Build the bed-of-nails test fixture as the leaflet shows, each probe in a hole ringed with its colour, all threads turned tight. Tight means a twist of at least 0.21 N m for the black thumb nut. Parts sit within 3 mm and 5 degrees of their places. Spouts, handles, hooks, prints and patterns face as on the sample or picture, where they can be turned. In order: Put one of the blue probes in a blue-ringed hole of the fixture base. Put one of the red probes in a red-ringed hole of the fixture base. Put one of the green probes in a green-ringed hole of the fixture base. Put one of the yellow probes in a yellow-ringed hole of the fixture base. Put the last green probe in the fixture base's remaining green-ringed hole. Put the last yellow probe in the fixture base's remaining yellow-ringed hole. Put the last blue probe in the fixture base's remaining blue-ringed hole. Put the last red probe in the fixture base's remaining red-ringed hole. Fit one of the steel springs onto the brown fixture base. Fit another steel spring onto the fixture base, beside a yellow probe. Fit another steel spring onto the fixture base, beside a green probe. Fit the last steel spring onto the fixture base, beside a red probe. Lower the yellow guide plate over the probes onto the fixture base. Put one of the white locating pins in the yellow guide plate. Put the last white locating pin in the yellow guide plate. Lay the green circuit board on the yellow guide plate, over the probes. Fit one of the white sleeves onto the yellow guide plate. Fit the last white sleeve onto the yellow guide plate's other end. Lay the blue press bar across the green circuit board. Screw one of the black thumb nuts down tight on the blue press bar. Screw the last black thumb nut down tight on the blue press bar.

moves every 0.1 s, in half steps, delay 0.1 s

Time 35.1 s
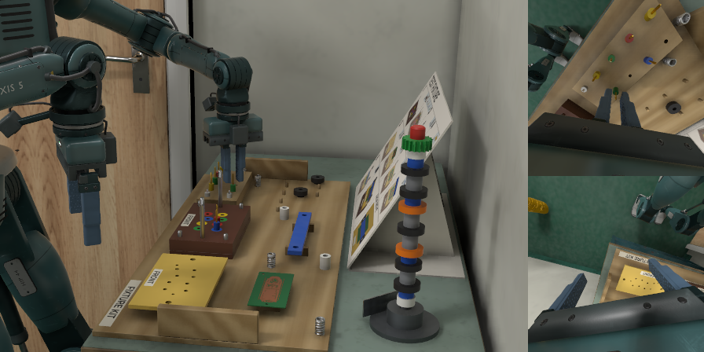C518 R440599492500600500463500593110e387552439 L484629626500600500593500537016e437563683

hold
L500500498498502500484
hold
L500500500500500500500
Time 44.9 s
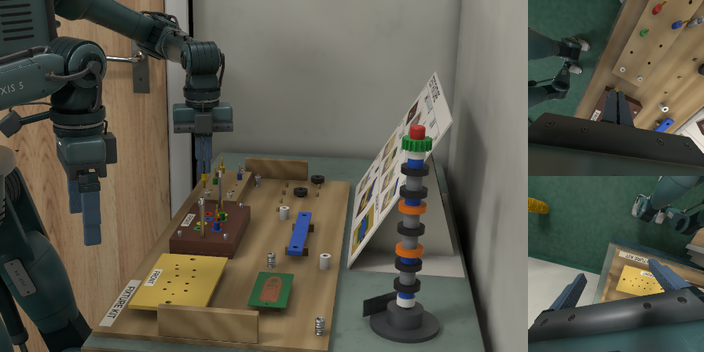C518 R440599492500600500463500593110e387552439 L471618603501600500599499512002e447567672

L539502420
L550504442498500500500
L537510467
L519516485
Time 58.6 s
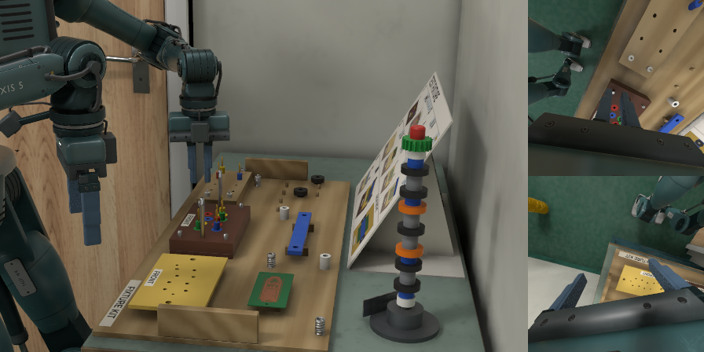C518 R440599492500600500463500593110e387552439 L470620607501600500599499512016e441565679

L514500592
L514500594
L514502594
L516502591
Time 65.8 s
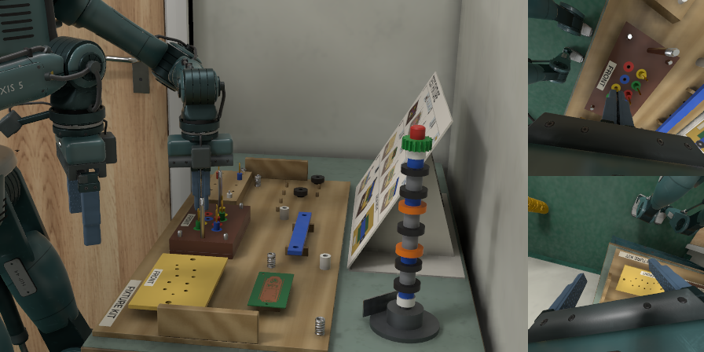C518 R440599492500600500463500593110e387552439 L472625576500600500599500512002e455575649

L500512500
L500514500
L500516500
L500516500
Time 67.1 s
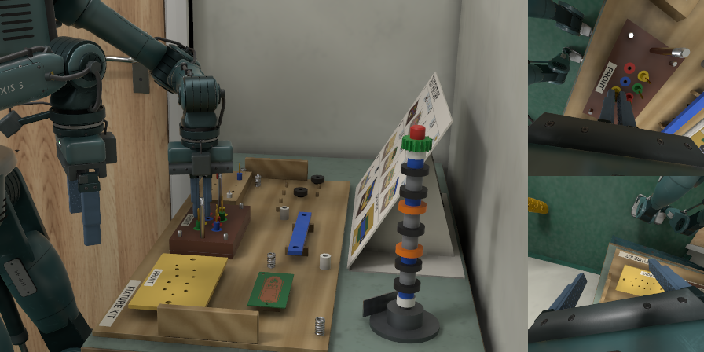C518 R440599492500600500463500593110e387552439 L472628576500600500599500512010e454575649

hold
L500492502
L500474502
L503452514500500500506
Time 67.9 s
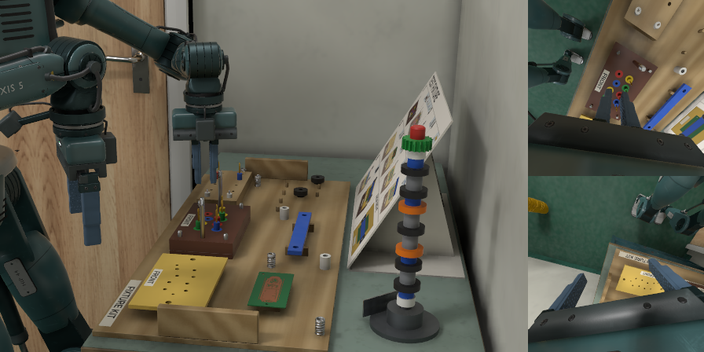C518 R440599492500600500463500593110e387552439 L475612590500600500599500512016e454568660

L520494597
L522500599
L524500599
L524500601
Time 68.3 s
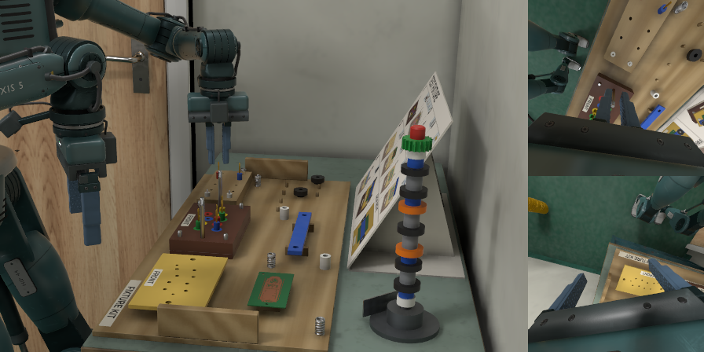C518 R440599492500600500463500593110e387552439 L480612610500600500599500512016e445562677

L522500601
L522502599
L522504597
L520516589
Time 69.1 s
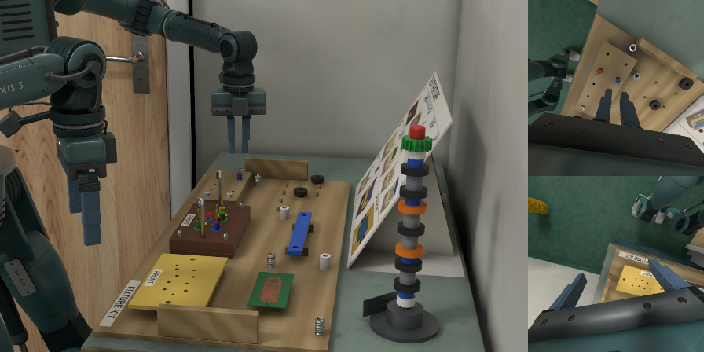C518 R440599492500600500463500593110e387552439 L487621644500600500599500512016e431553692

L500538506
L500522502
hold
L500502500
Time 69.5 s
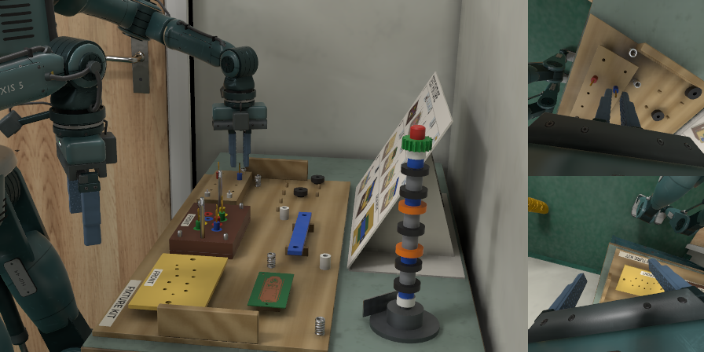C518 R440599492500600500463500593110e387552439 L487626644500600500599500512016e430555691

hold
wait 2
L500508498
L500514498
L500516500
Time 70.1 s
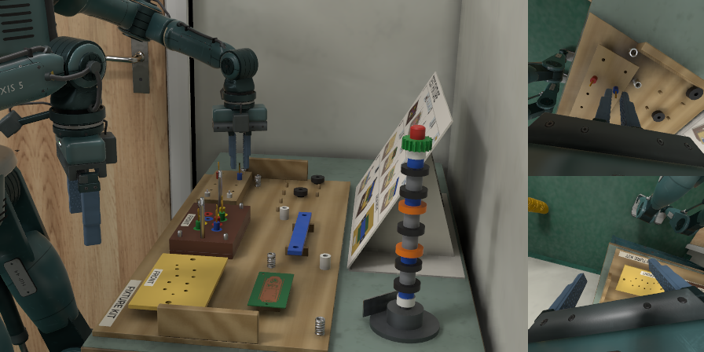C518 R440599492500600500463500593110e387552439 L487628644500600500599500512016e431556691

L500514500
hold
L500502500
L500500500500500500484
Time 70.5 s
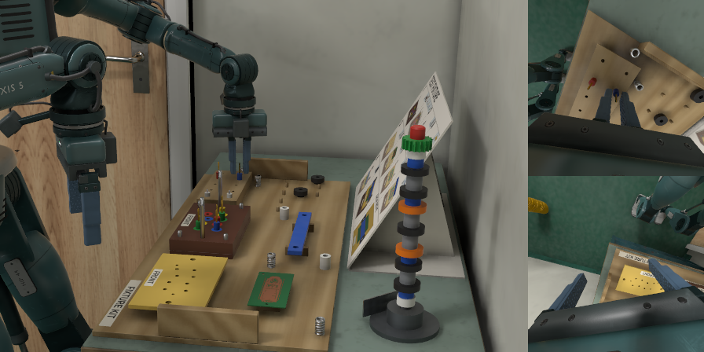C518 R440599492500600500463500593110e387552439 L487630644500600500599500512016e431556691

hold
hold
hold
hold
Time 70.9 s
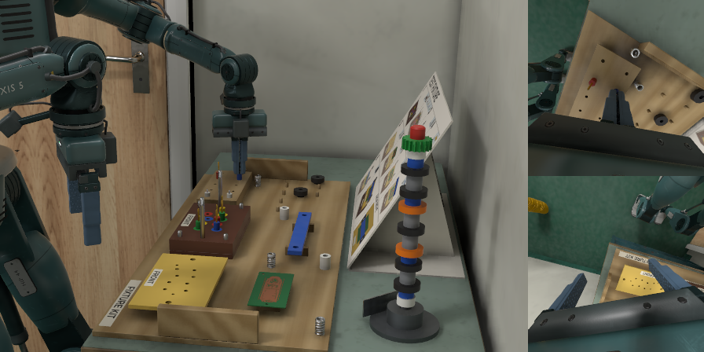C518 R440599492500600500463500593110e387552439 L487630644500600500599500512002e431556691

hold
L500484500
L500464498e500480508
L498450494
L493448484
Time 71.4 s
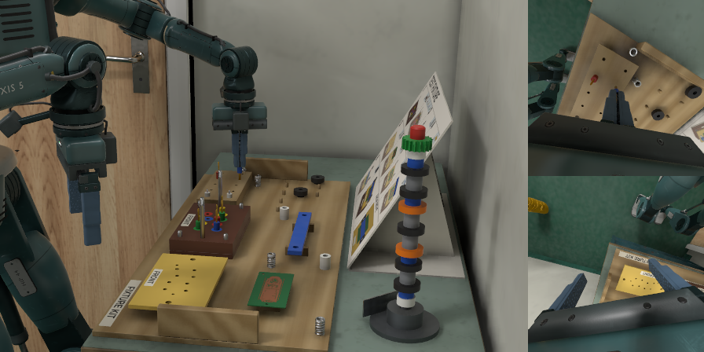C518 R440599492500600500463500593110e387552439 L487623644500600500599500512002e431553692

L484466459
L473486431
L465498413
L462500407
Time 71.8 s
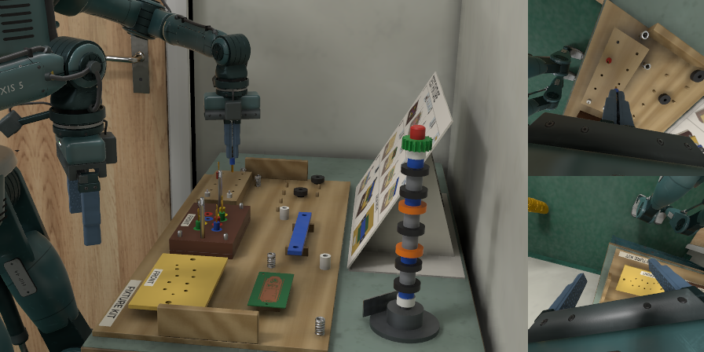C518 R440599492500600500463500593110e387552439 L482618630500600500599500512002e434556688

L462500405
L464500407
L464500405
L470500403
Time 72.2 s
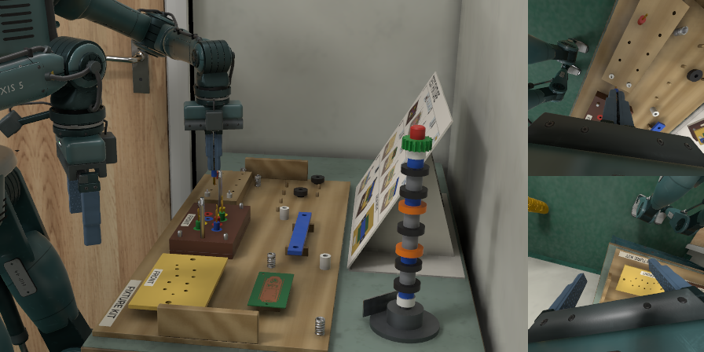C518 R440599492500600500463500593110e387552439 L473618609500600500599500512002e442564678

L482502401
L498502404e547526418
L511502412
L519502425
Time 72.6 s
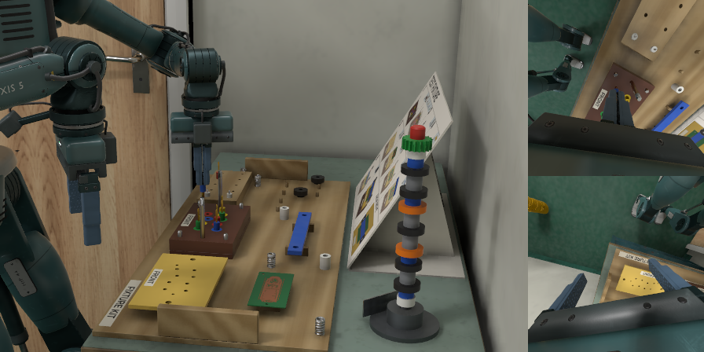C518 R440599492500600500463500593110e387552439 L472619588500600500599500512002e452571660

L514510451
L507516480
L502514494
L500510498
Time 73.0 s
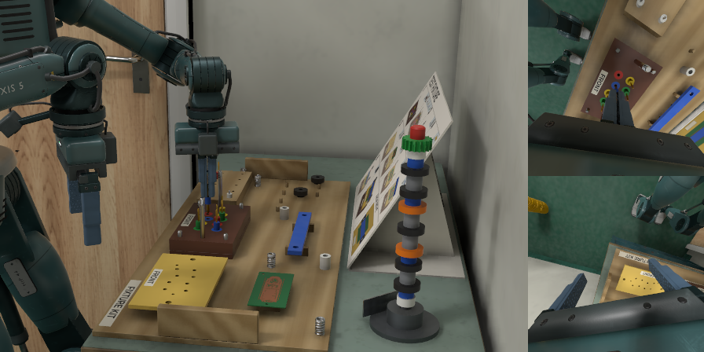C518 R440599492500600500463500593110e387552439 L474621582500600500599500512002e454573654

hold
L500504500
hold
hold
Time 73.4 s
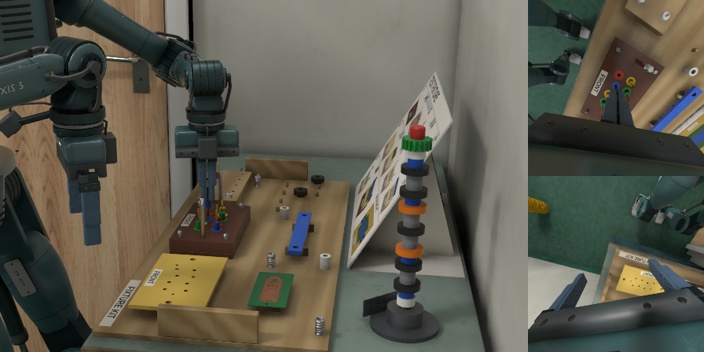C518 R440599492500600500463500593110e387552439 L474622581500600500599500512002e454573654

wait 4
L500502500
L500506500
L500510500
L500510500
L500508500
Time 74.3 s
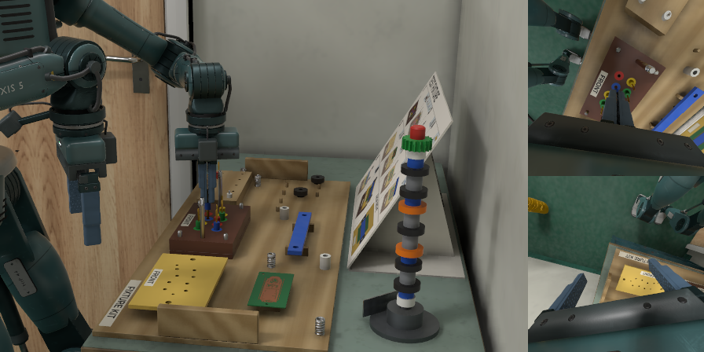C518 R440599492500600500463500593110e387552439 L474624581500600500599500512002e454574654

L500508500
L500512500
L500512500
L500512500
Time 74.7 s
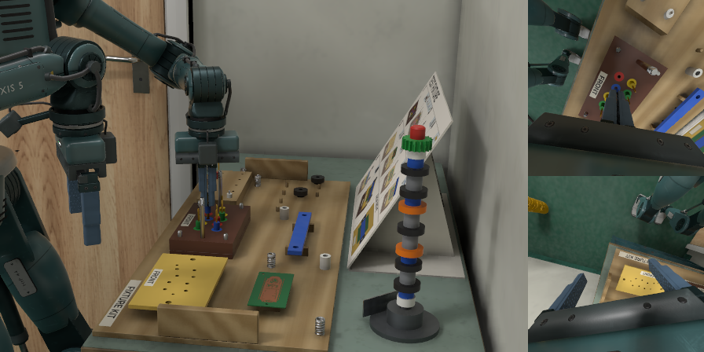C518 R440599492500600500463500593110e387552439 L474625581500600500599500512002e453574654

L500514500
L500516500
L500516500
L500516500
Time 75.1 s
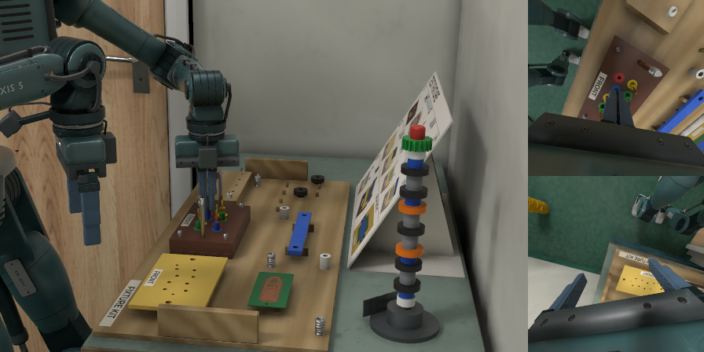C518 R440599492500600500463500593110e387552439 L474627581500600500599500512002e453575653

hold
L500502500
L500498500
hold
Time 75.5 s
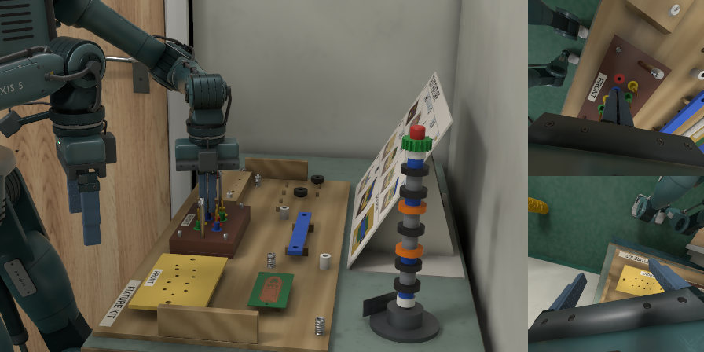C518 R440599492500600500463500593110e387552439 L474628581500600500599500512002e453575653

hold
L500498500500500500510
L500498500500502500508
hold
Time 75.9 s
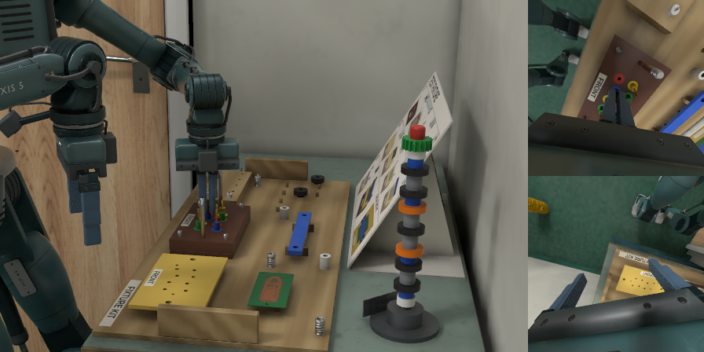C518 R440599492500600500463500593110e387552439 L474627581500600500599500511010e453575653

hold
L500494502
L500476500
L500454506500498500506
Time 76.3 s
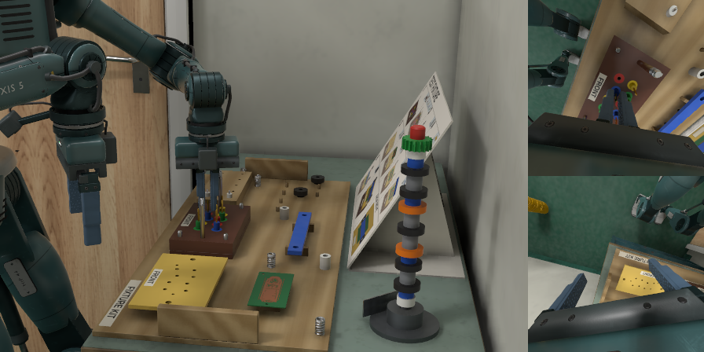C518 R440599492500600500463500593110e387552439 L474625581500600500599500511010e453574654

L501430518
L502430542
L501454572
L502480594
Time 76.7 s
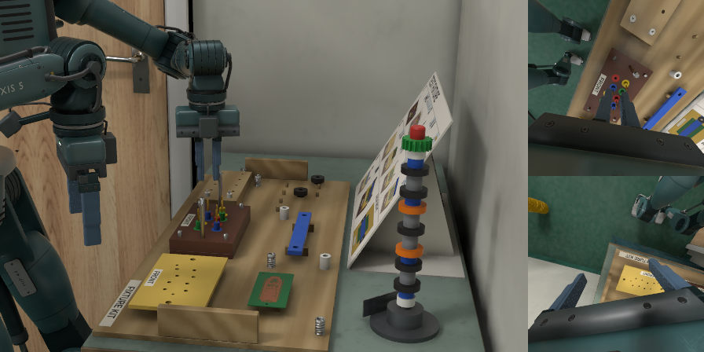C518 R440599492500600500463500593110e387552439 L475612593500600500599500512016e453568662

L502494602
L502498602
L502500602
L504500602
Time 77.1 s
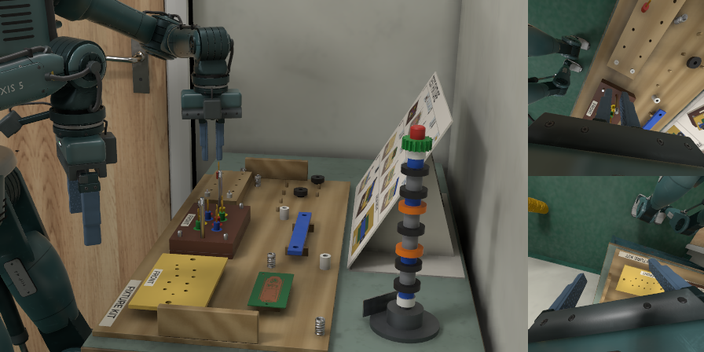C518 R440599492500600500463500593110e387552439 L475611614500600500599500512016e442561681

L504500602
L504502602
L502504598
L501512586
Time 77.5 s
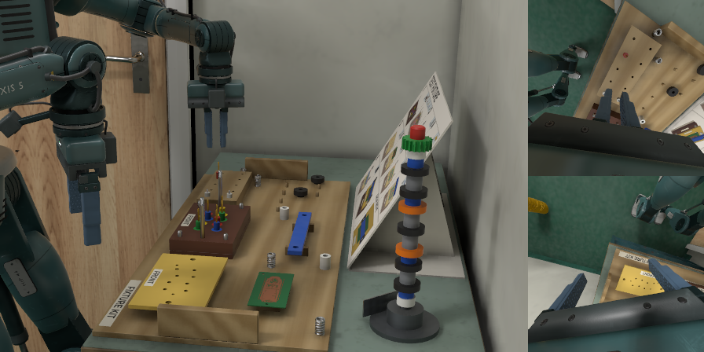C518 R440599492500600500463500593110e387552439 L476612636500600500599500512016e428550694

L503528564
L502544540
L501554520
L500550506
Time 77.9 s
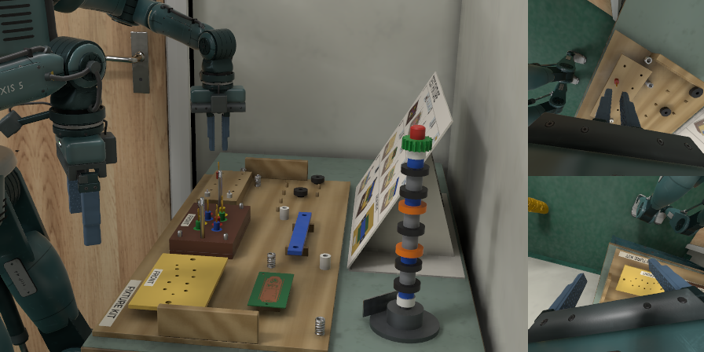C518 R440599492500600500463500593110e387552439 L476620646500600500599500512016e423548697

L498540500
L500524500
L500510500
hold
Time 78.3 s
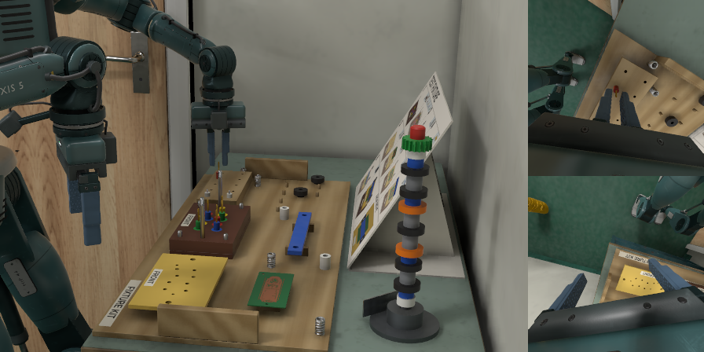C518 R440599492500600500463500593110e387552439 L476626646500600500599500512016e424551696

hold
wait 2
L500508500
L502516500500500498500
L500516500
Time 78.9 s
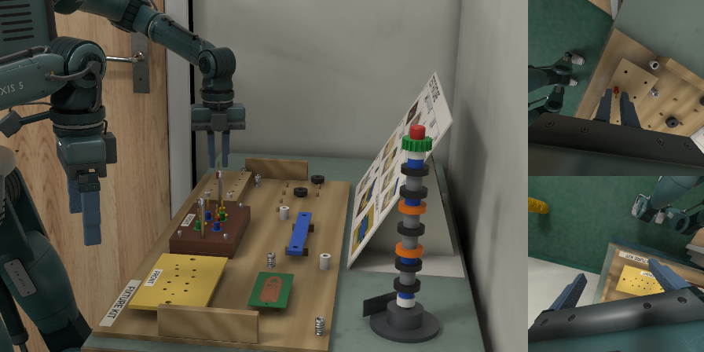C518 R440599492500600500463500593110e387552439 L476628646501600500599499512016e424551696

L500512500
L500508500
hold
hold
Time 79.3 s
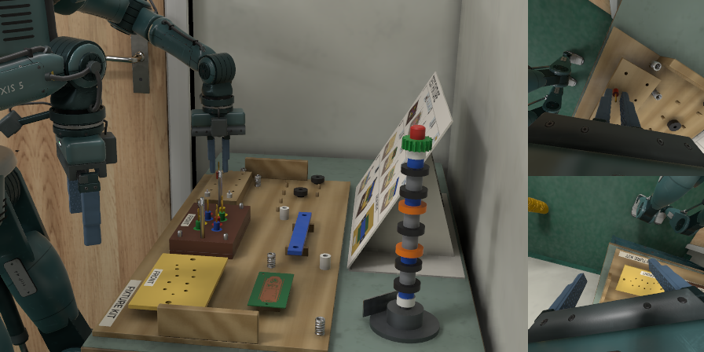C518 R440599492500600500463500593110e387552439 L476630646501600500599499512016e424552696

L500500500500500500484
hold
hold
hold
hold
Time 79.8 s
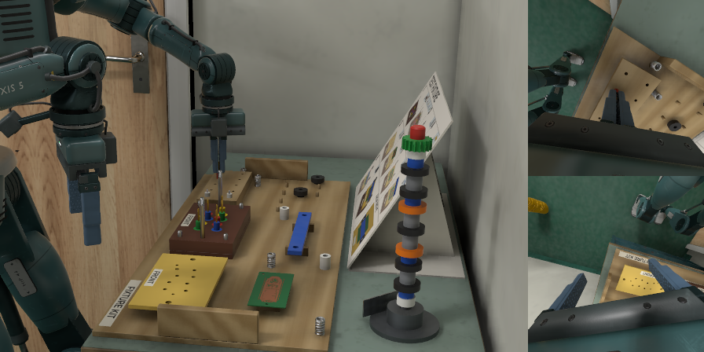C518 R440599492500600500463500593110e387552439 L476630646501600500599499512002e424552696

hold
L500484500
L500464498
L500440488
